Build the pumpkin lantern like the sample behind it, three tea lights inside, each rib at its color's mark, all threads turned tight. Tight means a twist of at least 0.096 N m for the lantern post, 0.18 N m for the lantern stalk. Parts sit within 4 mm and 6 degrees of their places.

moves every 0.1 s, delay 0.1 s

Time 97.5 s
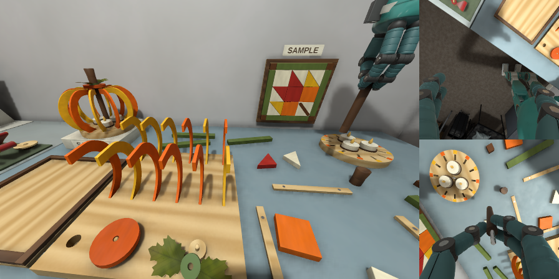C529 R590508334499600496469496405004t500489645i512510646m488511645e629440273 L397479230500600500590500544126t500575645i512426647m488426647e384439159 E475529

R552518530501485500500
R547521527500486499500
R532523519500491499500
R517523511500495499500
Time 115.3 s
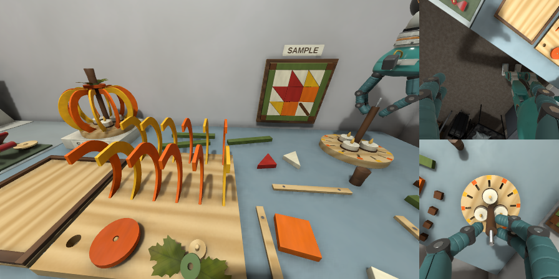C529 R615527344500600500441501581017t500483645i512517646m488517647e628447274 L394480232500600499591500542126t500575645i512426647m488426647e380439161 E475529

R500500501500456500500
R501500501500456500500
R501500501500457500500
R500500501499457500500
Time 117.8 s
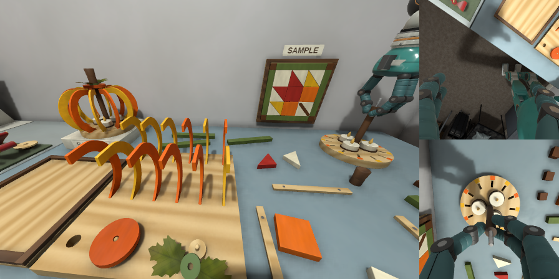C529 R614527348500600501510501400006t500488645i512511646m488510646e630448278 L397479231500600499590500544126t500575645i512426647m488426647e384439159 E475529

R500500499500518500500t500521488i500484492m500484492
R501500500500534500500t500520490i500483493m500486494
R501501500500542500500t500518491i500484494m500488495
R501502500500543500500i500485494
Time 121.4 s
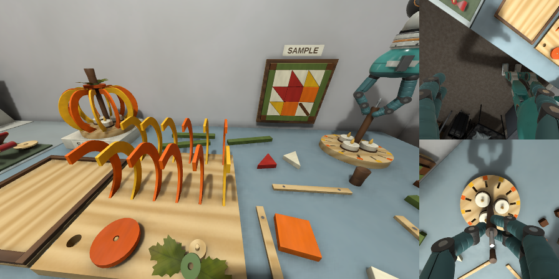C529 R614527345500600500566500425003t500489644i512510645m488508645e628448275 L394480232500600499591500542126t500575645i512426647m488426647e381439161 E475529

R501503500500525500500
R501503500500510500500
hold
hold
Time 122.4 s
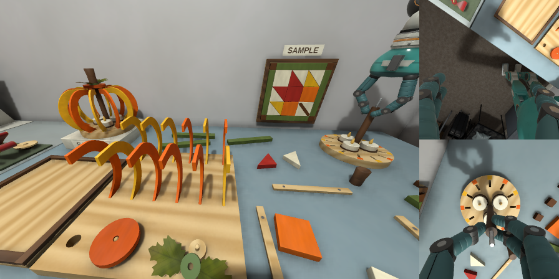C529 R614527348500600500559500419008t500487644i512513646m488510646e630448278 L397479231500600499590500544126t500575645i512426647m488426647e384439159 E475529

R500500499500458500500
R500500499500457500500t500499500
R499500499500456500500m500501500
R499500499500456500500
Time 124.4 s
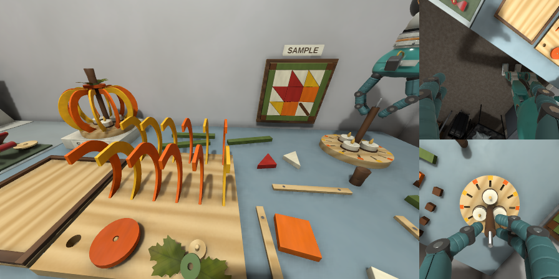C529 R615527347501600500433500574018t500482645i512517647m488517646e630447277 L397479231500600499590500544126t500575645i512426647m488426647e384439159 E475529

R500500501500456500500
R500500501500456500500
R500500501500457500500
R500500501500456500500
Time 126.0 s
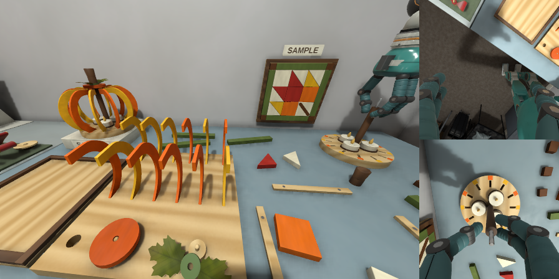C529 R614527348501600500509500400018t500482645i512517647m488517647e630449278 L397479230500600499590500544126t500575645i512426647m488426647e384439159 E475529

hold
R500500500
Rt500503500i500495499m500496500
Rt500504500i500494499m500495500
R500499499t500504500i500494500
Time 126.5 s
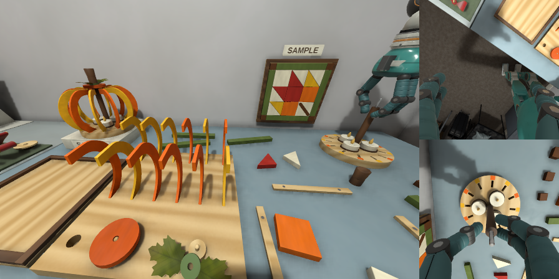C529 R614527348501600501511500401015t500483645i512515647m488516647e630449278 L397479231500600499590500544126t500575645i512426647m488426647e384439159 E475529

Rt500504500i500496500m500495500
Rt500502499i500498499m500498499
Rt500510496i500493497m500493497
R500501500500503500500t500510495i500492496
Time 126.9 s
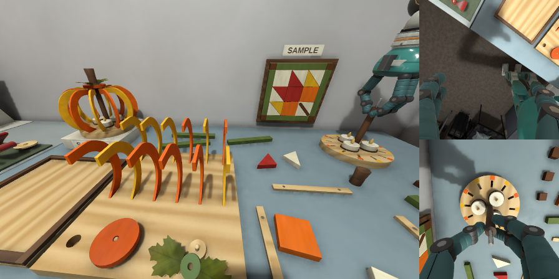C529 R614527347501600501510500401008t500486645i512512647m488511646e630448277 L397479231500600499590500544126t500575645i512426647m488426647e384439159 E475529

R500501500500518500500t500511495i500492496m500493497
R501501500500534500500t500512495i500490496m500492497
R501502499500542500500t500514493i500489495m500491496
R501502499500543500500t500514493i500488495
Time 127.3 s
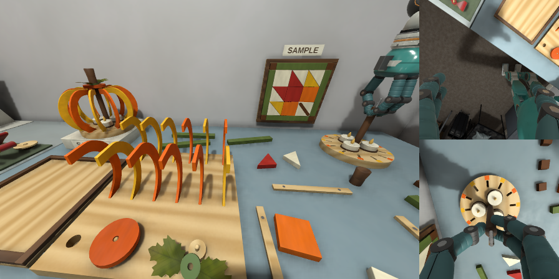C529 R615527348501600500476501403004t500489644i512511646m488509645e630448277 L397479230500600499590500544126t500575645i512426647m488426647e384439159 E475529

R501502499500544500500t500515492i500487494m500491496
R501502499500544500500t500518491i500486494m500489495
R501502499500543500500t500520489i500483492m500487494
R500502499500543500500t500521489m500486494
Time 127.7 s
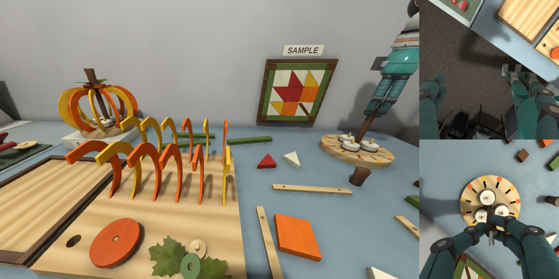C529 R615527347501600500422501437003t500489644i512510645m488508645e630448277 L397480231500600499590500544126t500575645i512426647m488426647e384439159 E475529

R500502499500543500500i500482492
R500502498500543500500t500521488
R500502498500544500500
R500502499500544500500
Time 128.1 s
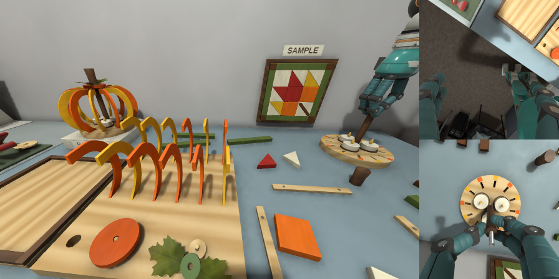C529 R615528345501600500400501499002t500489644i512510645m488508645e628448275 L394480232500600499591500542126t500575645i512426647m488426647e380439161 E475529

R499502499500543500500
R499502499500543500500
R499502499500543500500
R499502499500544500500
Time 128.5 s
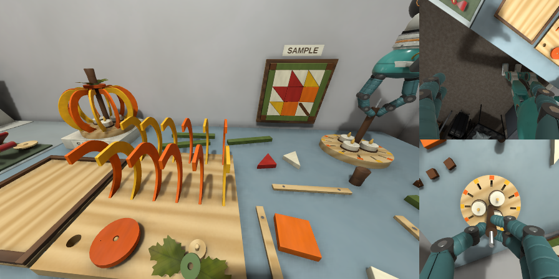C529 R615528344500600500420500560002t500489643i512510645m488508645e628448274 L394480232500600499591500542126t500575645i512426647m488426647e380439161 E475529

R499502499500543500500
R499502499500543500500
R499502500500544499500
R499502500500543499500
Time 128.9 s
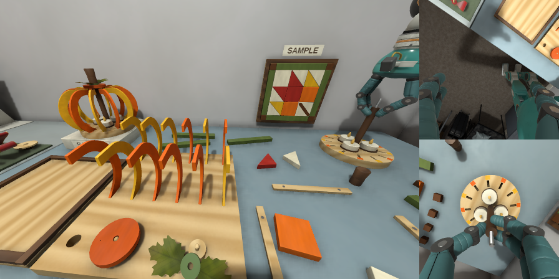C529 R615528344500600500472500596002t500489643i512510645m488508645e628447274 L394480232500600499591500542126t500575645i512426647m488426647e380439161 E475529

R498502500500543500500
R499502500500544500500
R499502500500544500500
R499502501500543500500
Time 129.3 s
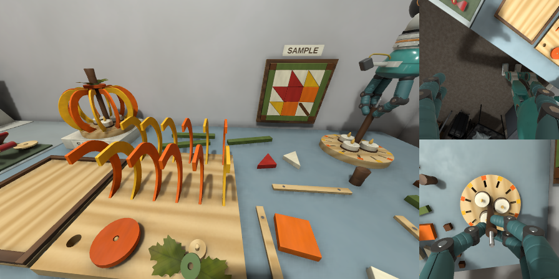C529 R614528344500600500537500593002t500489643i512510645m488508645e628447274 L394480232500600500591500542126t500575645i512426647m488426647e380439161 E475529

R499502501500543500500
R499502501500544500500
R499502501500543500500
R500502501500543500500
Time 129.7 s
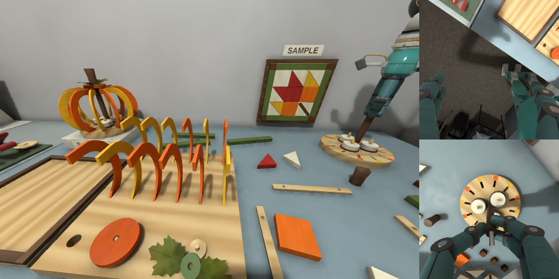C529 R614528344500600500586500552002t500489643i512510645m488508645e628448274 L394480232500600500591500542126t500575645i512426647m488426647e381439161 E475529

R500502501500543500500
R500502501500543500500
R500502501500544500500
R500502501500544500500
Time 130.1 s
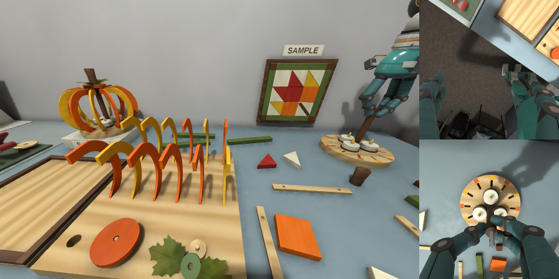C529 R614528344500600500599500489002t500490643i512510645m488508645e628448275 L394480232500600500591500542126t500575645i512426647m488426647e381439161 E475529

R501502501500543500500
R501503501500543500500
R501503501500543500500
R501502500500541500500
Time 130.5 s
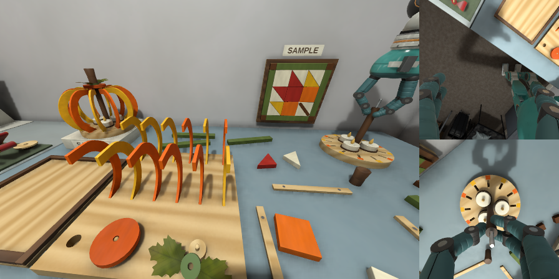C529 R614528345500600501573500431002t500490643i512510645m488508645e628448275 L394480232500600500591500542126t500575645i512426647m488426647e381439161 E475529

R501502500500526500500
hold
hold
hold
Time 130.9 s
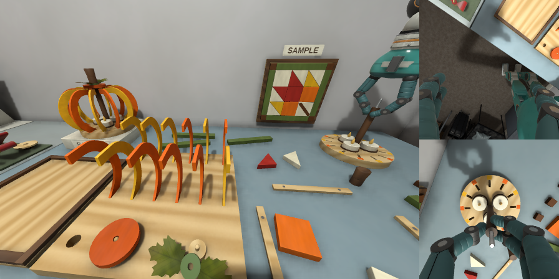C529 R614528347500600501550500413003t500489644i512510645m488508645e630448278 L397479230500600499590500544126t500575645i512426647m488426647e384439159 E475529

Rt500511495i500491496m500493497
R501501500t500499500i500499500m500499500
R501500500t500499500i500501500m500501500
R501499500500497500500t500498500i500503500m500503500
R500500500500482500500m500503500
R500500500500466500500
R500500500500459500500t500499499i500501500m500502500
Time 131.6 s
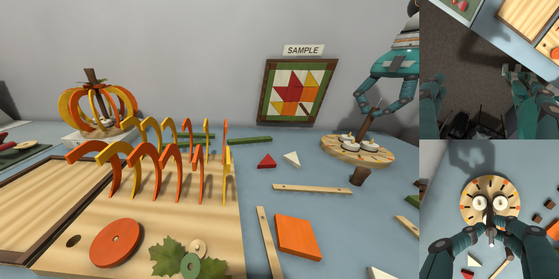C529 R614527347500600500565500424009t500486644i512513646m488511645e630448277 L397479231500600499590500544126t500575645i512426647m488426647e384439159 E475529

R500500500500458500500
R500500499500458500500
R499499499500458500500
R499499500500458500500
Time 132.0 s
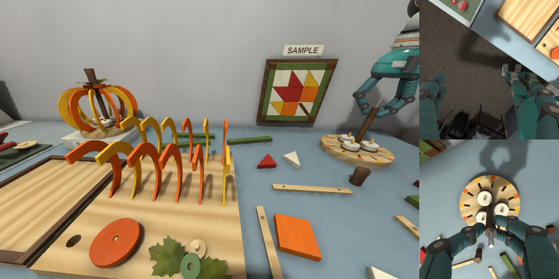C529 R614528344500600500597500474010t500485643i512514646m488512645e628448274 L394480232500600500591500542126t500575645i512426647m488426647e380439161 E475529

R500500500500457500500t500501501
R500500499500457500500m500499500
R500500499499458500500t500501500
R500500499499458500500
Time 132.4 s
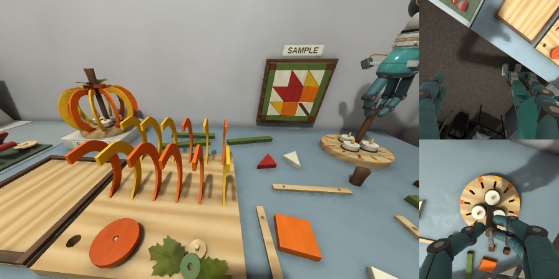C529 R614527344500600500593500537010t500486644i512514646m488512645e628448274 L394480232500600500591500542126t500575645i512426647m488426647e380439161 E475529

R500501500500458501500
R501500500500458501500
R501500499500458500500
R501500499500458500500
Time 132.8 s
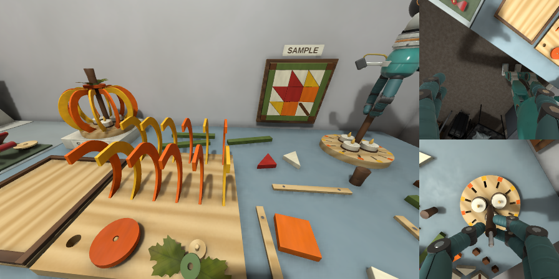C529 R614527346500600500552500586010t500486643i512514646m488512645e630447277 L397479230500600499590500544126t500575645i512426647m488426647e384439159 E475529

R500500500500458500500t500501500
R500500500500458500500
R501500500500457500500
R501500500500458500500
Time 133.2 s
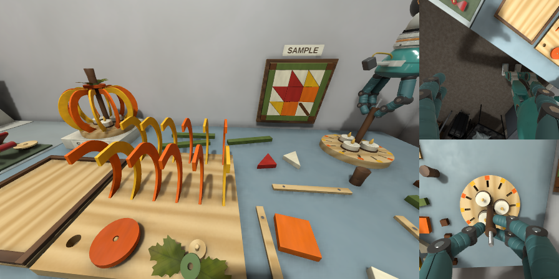C529 R615527346500600500491500600009t500486644i512514646m488512645e630446277 L397479231500600499590500544126t500575645i512426647m488426647e384439159 E475529

R501500500499458500500
R501501500499458500500m500499499
R500501501500458500500
R500500501500458500500
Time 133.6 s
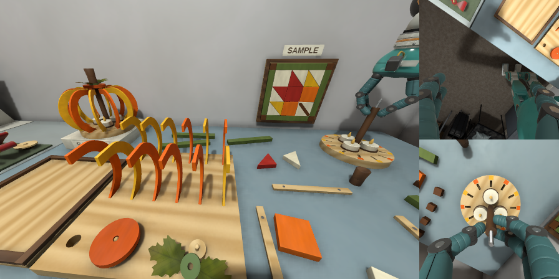C529 R615527346500600500434500575009t500486644i512514646m488511645e630447277 L397479231500600499590500544126t500575645i512426647m488426647e384439159 E475529

R500500500500458500500
R500500501500458500500
R500500501500460500500
R500500500500475500500m500500501
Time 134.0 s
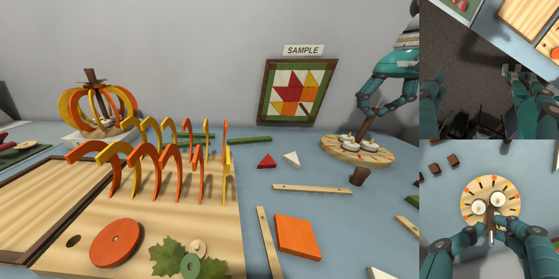C529 R615527347500600500402500521009t500486644i512514646m488511644e630448277 L397479230500600499590500544126t500575645i512426647m488426647e384439159 E475529

hold
hold
hold
Rt500496502i500497501m500498502
R500499501
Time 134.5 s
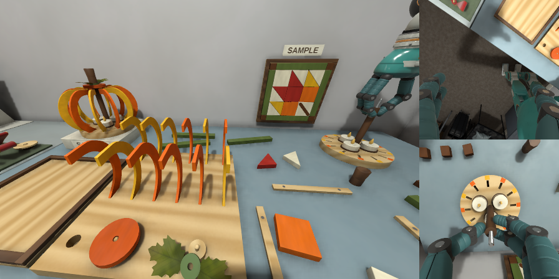C529 R615527347500600500400500507009t500486644i512514646m488511646e630447277 L397479231500600499590500544126t500575645i512426647m488426647e384439159 E475529

Rm500497501
Ri500501500m500495500
Rt500501500i500499500m500496500
R501501500500503500500t500509497i500493497m500493497
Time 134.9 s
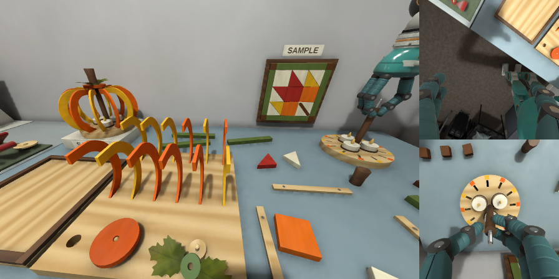C529 R615527344500600500400500509011t500483645i512513647m488509647e628448274 L394480232500600499591500542126t500575645i512426647m488426647e380439161 E475529

R501501499500517500500t500517492i500486494m500487493
R501502499500532500500t500522489i500482492m500483491
R500502499500538500500t500516492i500486494m500488494
R499502499500540500500i500485494m500492497
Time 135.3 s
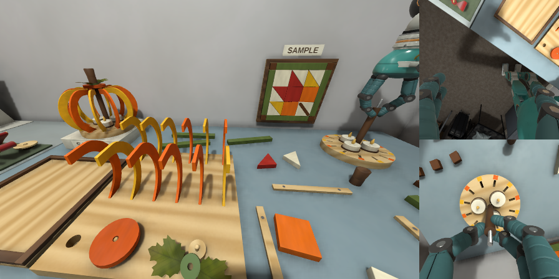C529 R615528347500600500411500545001t500488644i512510646m488501644e630448277 L397479230500600500590500544126t500575645i512426647m488426647e384439159 E475529

R499502499500540500500t500517491i500483492m500494497
R499502499500540500500t500519491i500482492
R498502499501540500500m500493497
R498502499501540500500
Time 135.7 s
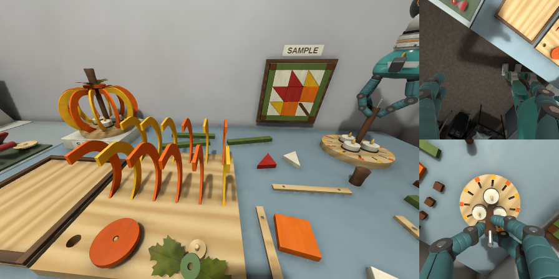C529 R615528344500600500453500589000t500488644i512510646m488501644e628447274 L394480232500600499591500542126t500575645i512426647m488426647e380439161 E475529

R498502499500541500500
R498503499500541500500
R498503500500540500500
R497503500500540500500
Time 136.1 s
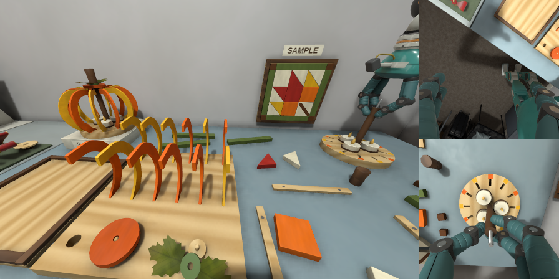C529 R615528344501600500513499599000t500488644i512510646m488501644e628447274 L394480232500600500591500542126t500575645i512426647m488426647e380439161 E475529

R497503500500540501500i500481491m500494497
R498504500500537501500
R499504500500524500500
hold
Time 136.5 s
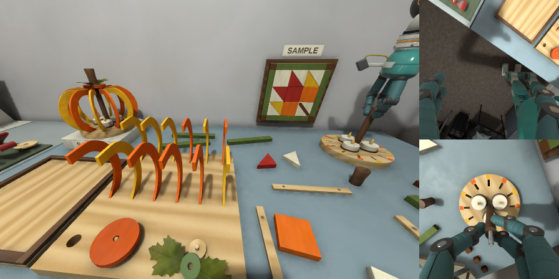C529 R614528344501600501559499581000t500489644i512510646m488501644e628447274 L394480232500600500591500542126t500575645i512426647m488426647e380439161 E475529

hold
hold
R499504501499518500500
R498504501499534500500
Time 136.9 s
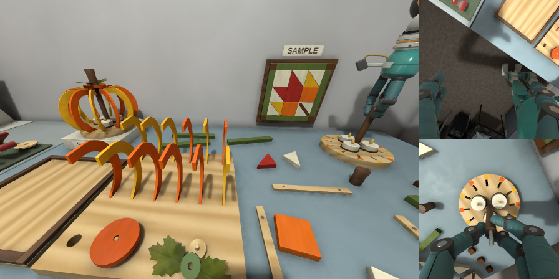C529 R614528344501600500567499574000t500489644i512510646m488501644e628447274 L394480232500600500591500542126t500575645i512426647m488426647e380439161 E475529

R498504501500526500500
Ri500482492m500495498
hold
hold
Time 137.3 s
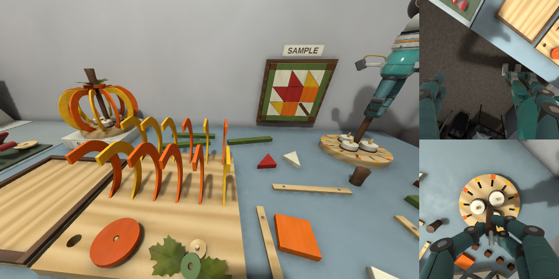C529 R614528344501600500582499557000t500489644i512510646m488501644e628448274 L394480232500600499591500542126t500575645i512426647m488426647e381439161 E475529

R501504500499519501500
R500504500499535500500
R500504500500526500500
hold
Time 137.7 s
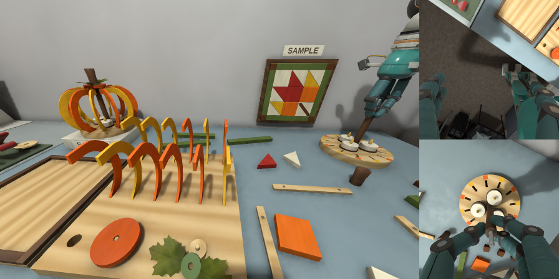C529 R613528344500600501596499528000t500489644i512509645m488503645e628448274 L394480232500600499591500542126t500575645i512426647m488426647e381439161 E475529

R501504499499502500500i500484493m500488494
hold
hold
R501503499
R501501499t500511495i500491496m500495497
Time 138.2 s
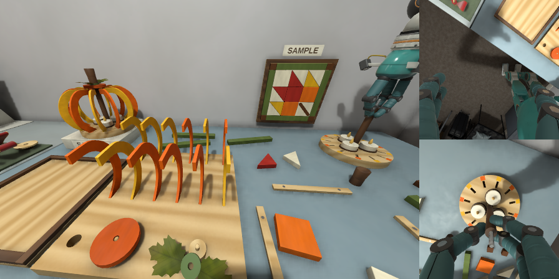C529 R613528344500600501596499526000t500489644i512509645m488503645e628448274 L394480232500600500591500542126t500575645i512426647m488426647e381439161 E475529

Rt500500499i500502499m500508500
R501501499t500491502i500510501m500516502
Rt500490502i500511501m500518503
Rt500490502i500510501m500519503
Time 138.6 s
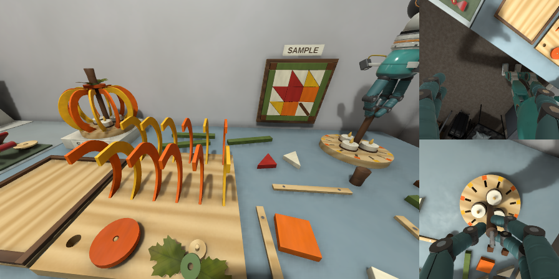C529 R614528346500600500596500528009t500485644i512515646m488508644e630447277 L397479230500600499590500544126t500575645i512426647m488426647e384439159 E475529

R501499500t500496501i500507501m500517503
R501496500t500499500m500515502
R500485500500497500500m500513502
R497473500500492500500i500496500m500511502
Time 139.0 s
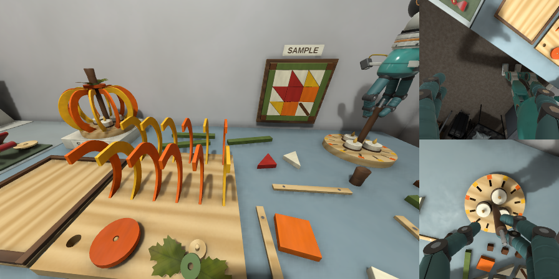C529 R614527344500600500596500526028t500479646i512527648m488521646e628446274 L394480232500600499591500542126t500575645i512426647m488426647e380439161 E475529

R490464499500482500500i500493499
R483464497499472500500i500490498m500507501
R476472496499466499500i500487497m500505501
R467483494499464499500i500486497
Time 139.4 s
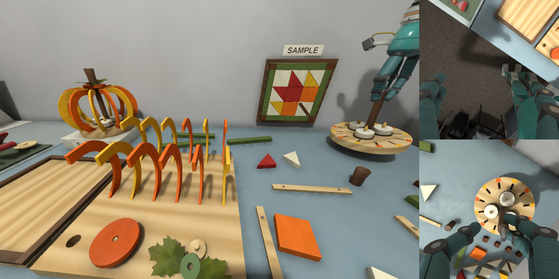C529 R609513345501600499582500557030t500479645i512529648m488524647e628440275 L397479230500600500590500544126t500575645i512426647m488426647e384439159 E475529

R458493491500465499500i500485496m500504501
R451498489500465500500i500485496
R447502488499465500500i500486495m500505501
R444504487499465499500i500487496m500504501
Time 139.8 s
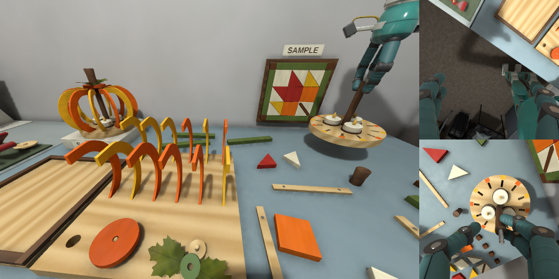C529 R590510341502600500541499591025t500479645i512518646m488524647e629450280 L397479230500600500590500544126t500575645i512426647m488426647e384439159 E475529

R444505488500464499500i500502501m500496500
R446503489500464500500i500506502m500495499
R448502488499464500500i500507502m500495499
R449502488499465499500i500505501e475520528
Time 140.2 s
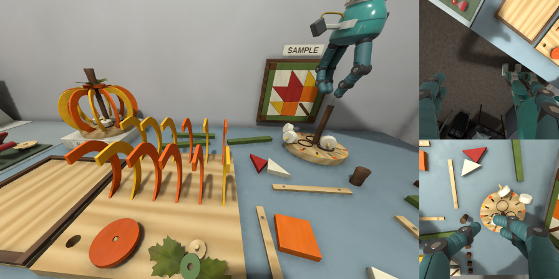C529 R567511335503600501488499599023t500479645i512516645m488522647e622467292 L397479230500600499590500544126t500575645i512426647m488426647e384439159 E475529

R449502488500465499500e472511527
R449502489500465500500m500499500e470506526
R448504488500464500500e467503525
R448504488500464500500e464501525
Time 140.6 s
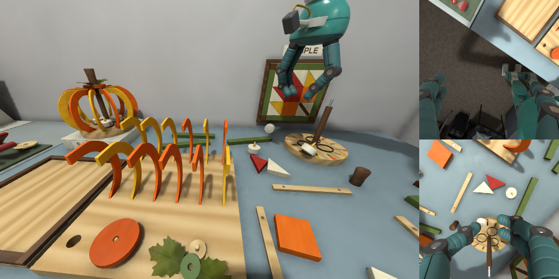C529 R545513330504600503439500579024t500479645i512520646m488521647e608470304 L397480230500600499590500544126t500575645i512426647m488426647e384439159 E475529

R448502489500465500500e463498522
R449505488500465500500e460502521
R450504489501466500500
R454510489500469500500e461507515
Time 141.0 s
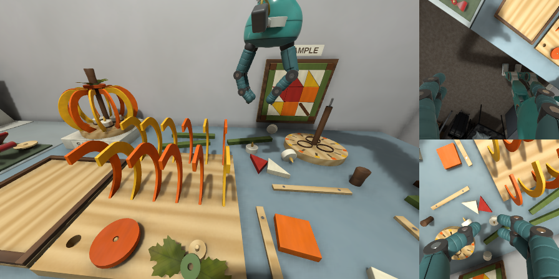C529 R523514325502600505407500537024t500479645i512520646m488520647e591472313 L397480230500600499590500544126t500575645i512426647m488426647e384439159 E475529

R467512493500477501500e474500508
R481517496500486501500e487502503
R492512498
R498505499500499500500
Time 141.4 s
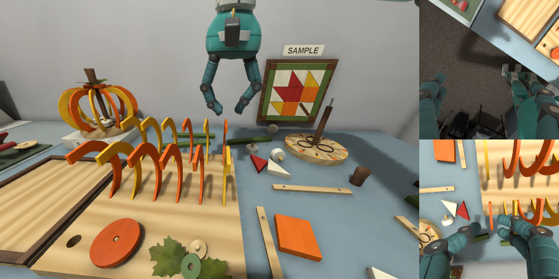C529 R510520322501600506400500507024t500479645i512520646m488520647e583473315 L397479230500600500590500544126t500575645i512426647m488426647e385439159 E475529

hold
hold
R501506501t500504500i500497500m500496500
R501512502t500505500i500496500m500495500
